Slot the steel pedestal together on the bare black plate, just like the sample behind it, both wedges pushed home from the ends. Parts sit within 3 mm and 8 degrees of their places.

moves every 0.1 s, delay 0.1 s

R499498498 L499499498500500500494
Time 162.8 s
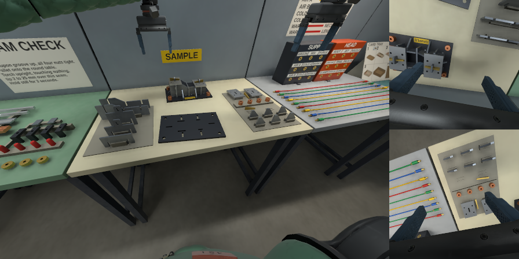C542 R611526396500600500401500485110e677504293 L459534425500600500401500485110e375498331

L496500495500496500500
R499498499 L490503490500491500481
L482507482500483500500
L475511475500474500486
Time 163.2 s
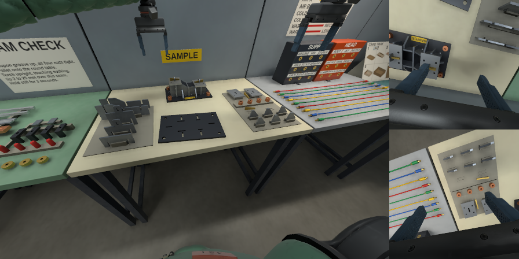C542 R611526396500600500401500485110e677504293 L456535422500600500403500476091e373498329

L470513470500469500500e471502480
L469513469500468499487e471501478
L469514469500467500500e472502477
L469515469500467500486e473504477
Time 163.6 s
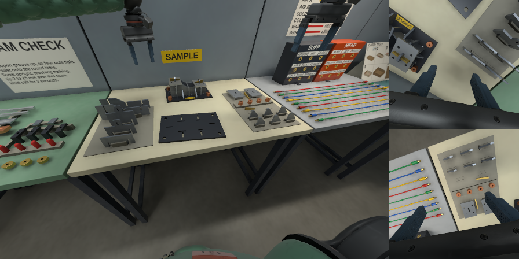C542 R611526396500600500401500485110e677504293 L444541410500600500423500436064e360498319

L470514469500467500500e473504475
L469514469500467500487e474505475
L469515469500467500500e475505474
L469515468500467500486e475506473
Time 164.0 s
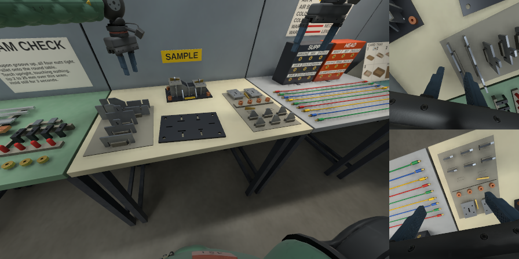C542 R611526396500600500401500485110e677504294 L432548398499600500463500407037e347499307

L470518469500468500500e477507474
L469523469500467500496
L475531475499473499500
L484540483499482499500
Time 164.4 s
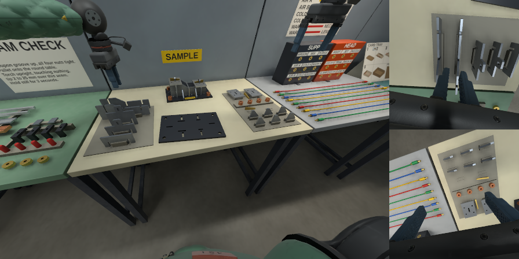C542 R611526396500600500401500485110e677504294 L419557385499600501510501400019e335501293

L491540491500491500500e493515499
L497530496
L499516498
L500507498500500500500
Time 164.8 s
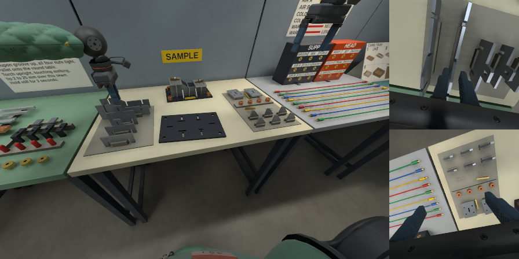C542 R611526397500600500401500485110e678504294 L416572382500600500522500402019e330507289

hold
hold
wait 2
L499498499
L498497498
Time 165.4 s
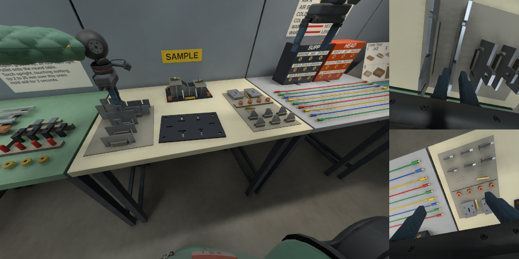C542 R611526397500600500401500485110e678504294 L416573382500600500522500402019e330508289

hold
hold
hold
L500507500
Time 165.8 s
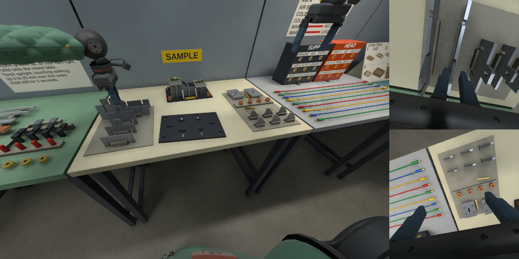C542 R611526397500600500401500485110e678504294 L416573382500600500522500402019e330508289

L500515500
L500521499
L500522499
L500522499e503507509
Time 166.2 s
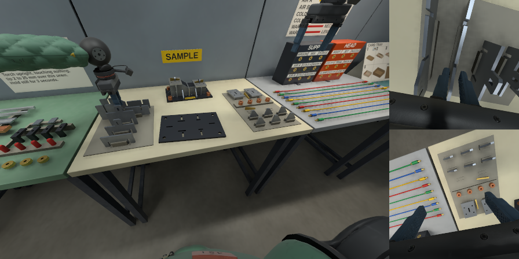C542 R611526397500600500401500485110e677504294 L416580382500600500522500402019e330511290

L499518500
L499509499
hold
hold
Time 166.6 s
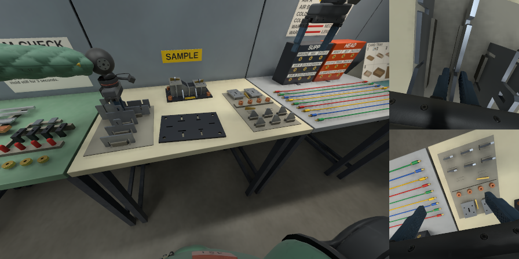C542 R611526396500600500401500485110e678504294 L416586382500600500522500402019e330513291

L500499499500500500481
hold
hold
hold
hold
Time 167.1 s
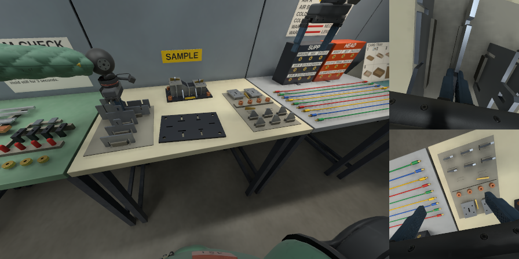C542 R611526397500600500401500485110e677504294 L416586382500600500522500402006e330513292

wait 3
L499489499
L499476499
L499459499
L502446498e507480499
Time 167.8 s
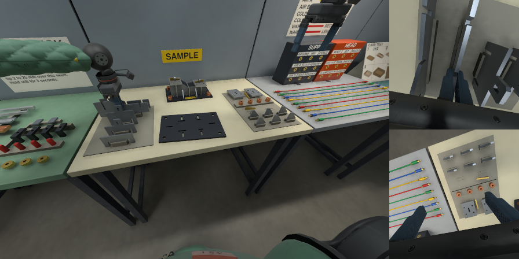C542 R611526396500600500401500485110e678504293 L417581382500600500522500402006e330512291

L513447495e511477504
L527454492500501500500e515478510
L540470488500502500500e520481518
L548483485500502500500e522484522
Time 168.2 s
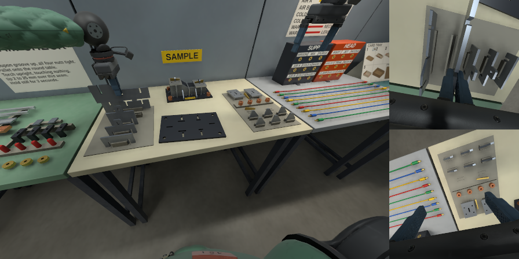C542 R611526396500600500401500485110e678504294 L422563381500600500521500402006e333503291

L551489484500502500500e525484525
L553492483500502500500e527485526
L552493482500502500500e528486526
L552493483500502500500e530486527
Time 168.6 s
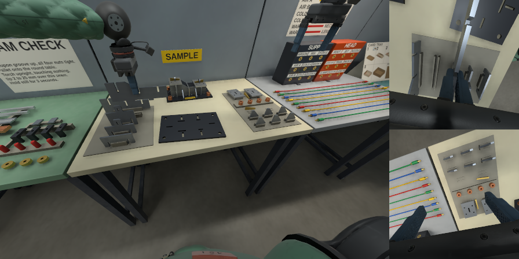C542 R611526396500600500401500485110e677504294 L446558373499600500518500402006e342495299

L553493483500502499500e533485528
L554493483500502499500e535486528
L554493483500502500500e538485527
L553494483500502500500e540487527
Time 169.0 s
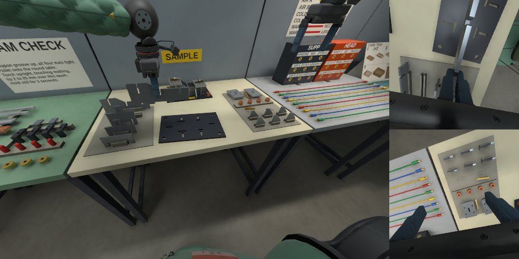C542 R611526396500600500401500485110e677504294 L466557367500600500516500401006e355488309

L552497483500502499500e540490526
L550503484500502499500e540493527
L538519487500502500500e534502527
L524535491e524512525
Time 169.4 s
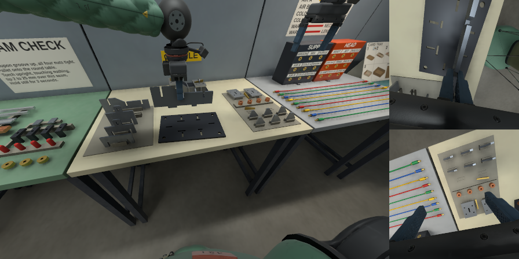C542 R611526396500600500401500485110e677504294 L489557361499600500513500401006e371482318

L511547495e515520523
L502549498e509523521
L498540499e506521517
L498527499e505516512
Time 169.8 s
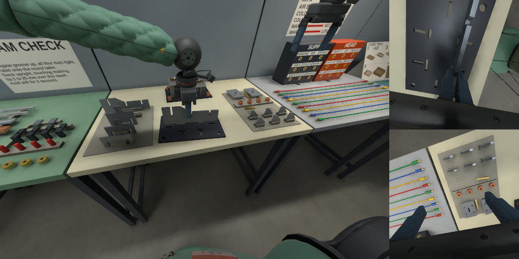C542 R610526396500600500401500485110e677504294 L496578358499600499512500401006e378488327

L500513499e504510508
hold
hold
hold
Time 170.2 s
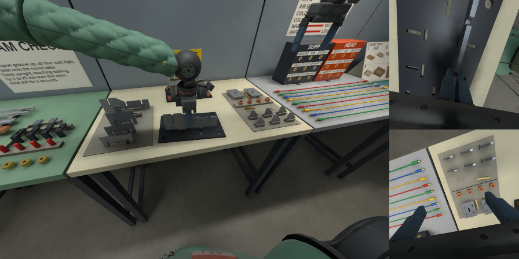C542 R611526396500600500401500485110e677504294 L496583358499600500512500401006e379491329

L498497499
hold
hold
L499497498
hold
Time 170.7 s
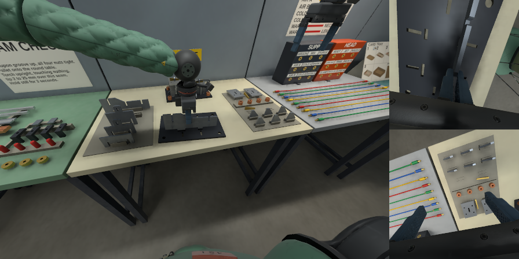C542 R610526396500600500401500485110e677504294 L496583358499600500512500401006e378491329

hold
hold
L499501499
L499505499
L499504500
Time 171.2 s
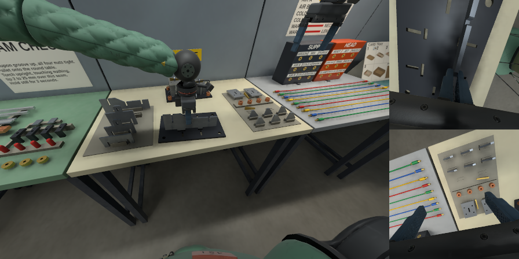C542 R610526396500600500401500485110e677504294 L495584358499600500512500401006e378492329

L499500501
L499498500
L499499499501500500500
L499501499
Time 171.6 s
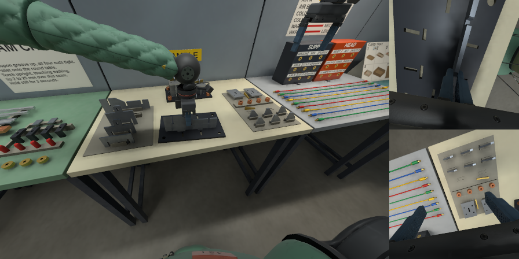C542 R610526396500600500401500485110e677504294 L495586359500600499512499401006e378493330

L499503499
L499501499
hold
hold
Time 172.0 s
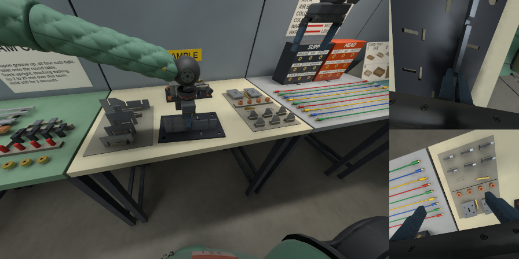C542 R610526396500600500401500485110e677504294 L495587359500600500512500401006e378494330

L499500499500500500511
hold
hold
hold
hold
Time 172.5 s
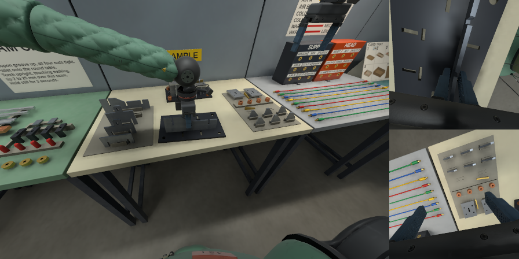C542 R610526396500600500401500485110e677504294 L495588359500600500512500401017e378494331

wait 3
L500498499
hold
hold
L500499498
hold
L499497499
L499488499
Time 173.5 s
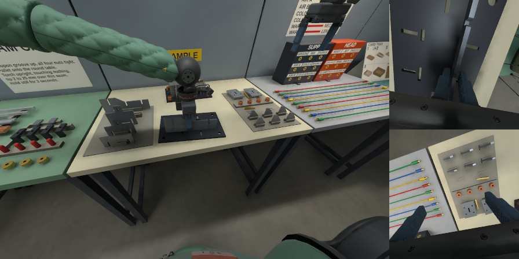C542 R610526396500600500401500485110e677504294 L496588358500600500512500401017e379494331

L499477499
L499462499e501485492
L496452500e498481488
L482454507
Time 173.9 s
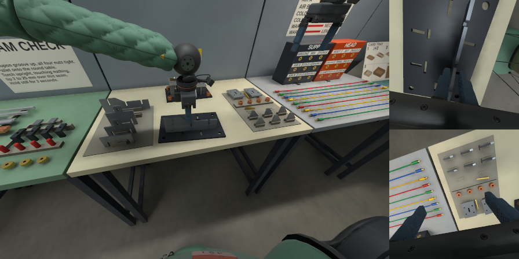C542 R611526396500600500401500485110e677504294 L496576359500600500512500401017e378490328

L466466514500499500500
L454481519500498500500
L450492521500498500500e470511483
L447497523500498500500e470513483
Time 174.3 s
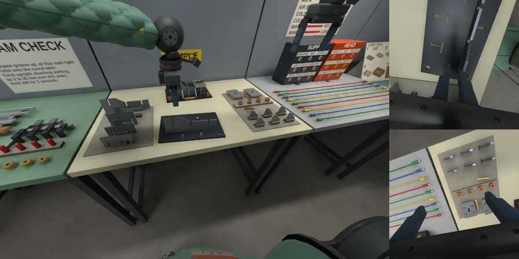C542 R610526396500600500401500485110e677504294 L481564365500600500514500401017e367487319

L449497522500498501500e473514485
L450497522e474515486
L449498522500498500500e476515486
L448499522e478514486
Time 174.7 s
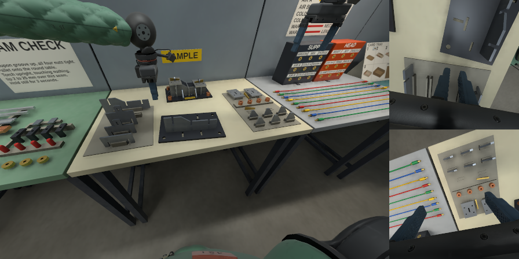C542 R611526396500600500401500485110e677504294 L462563374500600500516500401017e354492310

L449499522501498500500
L448498522501498501500
L448498521500498501503
L448498522500498500500e487511491
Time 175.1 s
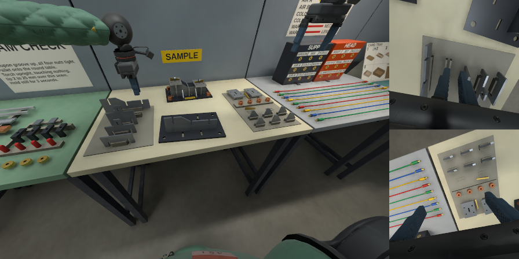C542 R611526396500600500401500485110e677504294 L437563386500600500519500402017e344498303

L450500521e489510492
L453507520501498500500e490513495
L459517517
L474523511
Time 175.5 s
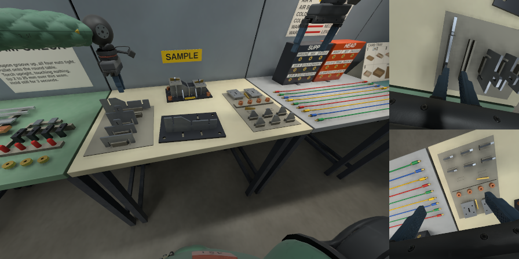C542 R611526396500600500401500485110e677504294 L417566395501600500522500402020e337503297

L491522503
L500512499
hold
hold
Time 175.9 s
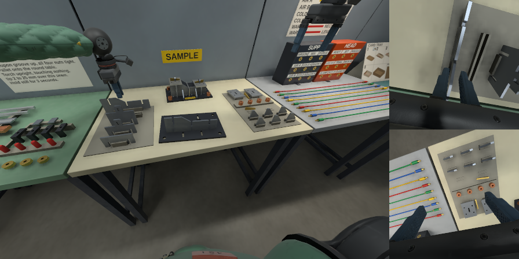C542 R611526396500600500401500485110e678504293 L413574397500600500522500402020e335508297

hold
L499507499
L499515499
L499521499e503507508
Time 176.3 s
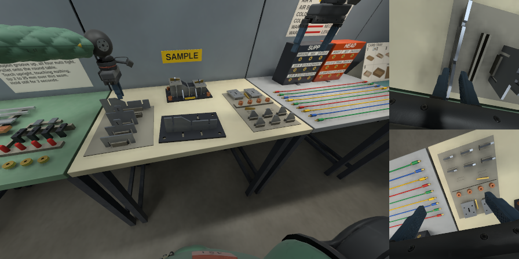C542 R611526396500600500401500485110e677504294 L413576397500600500522500402020e335509297

L499522499
L499520499
L499517499500499500500
L499510499
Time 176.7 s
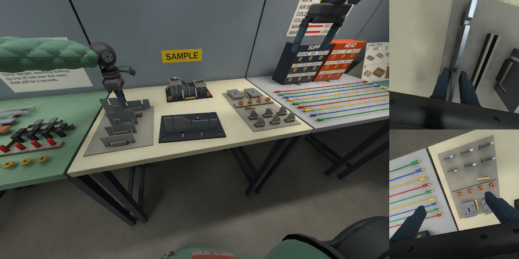C542 R611526396500600500401500485110e678504294 L413584397500600500522500402020e334511298

hold
hold
L499498498500500500480
hold
L499499499
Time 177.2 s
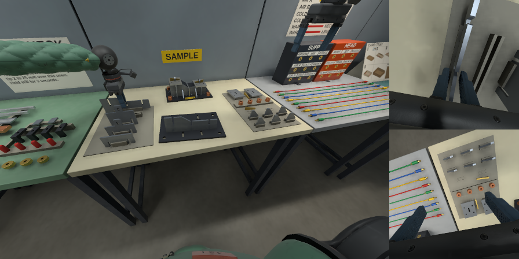C542 R611526396500600500401500485110e678504294 L413586397500600500523500403020e334513299

hold
hold
hold
L500490499
L501479499
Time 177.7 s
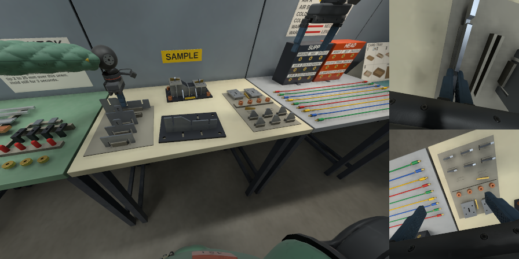C542 R611526396500600500401500485110e678504294 L413586397500600500522500403006e334513299

L510466497501501500500e508486504
L521460493e512482507
L535469489500501500500e517484514
L546483487500502500500e521488521
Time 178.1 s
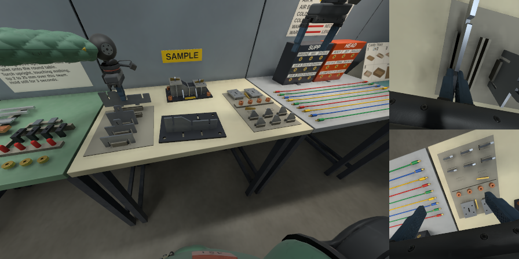C542 R611526396500600500401500485110e678504293 L417576395500600500522500402006e336507298

L551495486e523492525
L550498486500502500500e524493525
L550500486500502500500e526493526
L550499485500502499500e527493526
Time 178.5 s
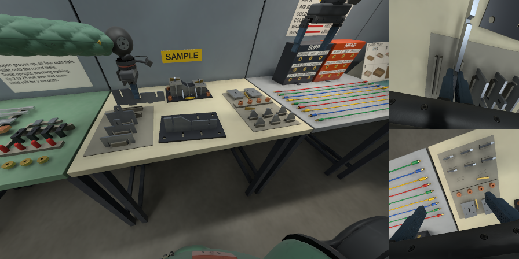C542 R611526396500600500401500485110e677504294 L438572390499600500519500402006e344502306

L552499485500502499500e530493527
L550499485500502500500e531493527
L550499486500502500500e533494527
L550499486500502499500e534494526
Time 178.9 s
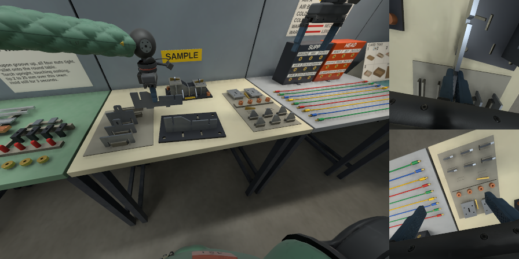C542 R611526396500600500401500485110e677504293 L460573384499600500517500401006e356498315

L550500485500502500500e537495527
L549500486500502500500e538496526
L547506487500502499500e537500526
L541513488500502499500e534504524
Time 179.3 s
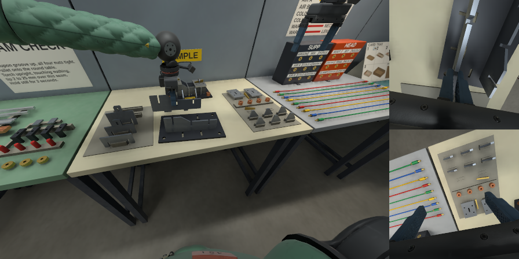C542 R611526396500600500401500485110e677504293 L482574379499600500514500401006e370494325

L525517492
L508517496
L499510498
hold
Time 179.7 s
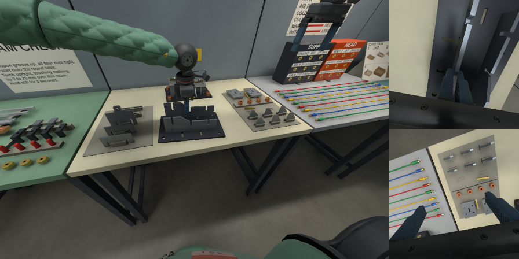C542 R610526396500600500401500485110e676504293 L493582375499600500512500401006e378496332

hold
hold
L500502500
L499506500
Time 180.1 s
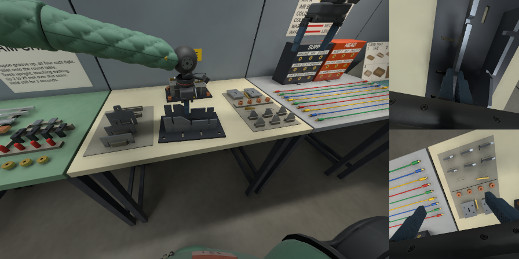C542 R611526396500600500401500485110e677504293 L493583375500600500512500401006e379496332

L498505500
L498499501
L499499500
L500498499
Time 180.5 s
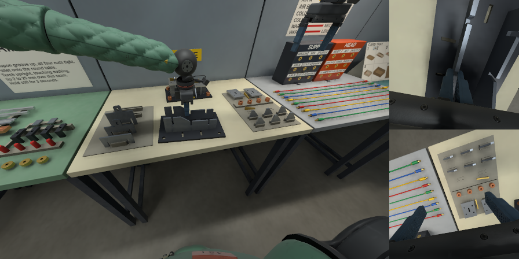C542 R610526396500600500401500485110e677504294 L493586376500600499512500401006e379498333

L500500499
L499502499
L499501499
hold
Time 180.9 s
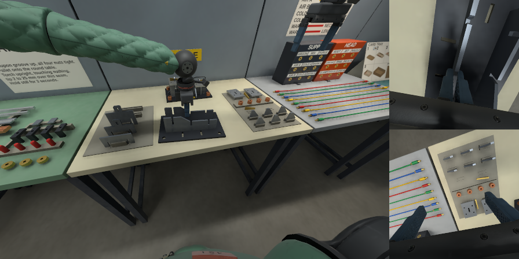C542 R611526396500600500401500485110e677504294 L493587376500600500512500401006e379499333

hold
hold
L499500499500500500511
hold
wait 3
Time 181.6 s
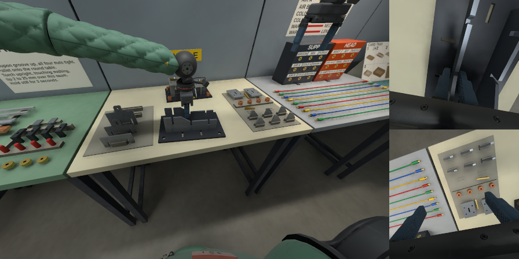C542 R610526396500600500401500485110e677504294 L493588376500600500512500401017e379499333

hold
L500489498
L499477498
L498462499e502485493
